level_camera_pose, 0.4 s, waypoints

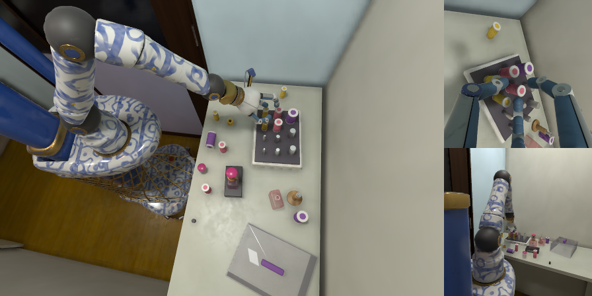R 96 689 407, 71 70 10, 47 -36 -81, 38, tips 0 -27 147, 23 13 146, -24 14 146. Base. Camera 831, -10 93 36, 99 10 0
R524672352571570510547464419038t500500500i500500500m500500500 B500500500

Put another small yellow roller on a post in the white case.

R532676374568569526563464432038
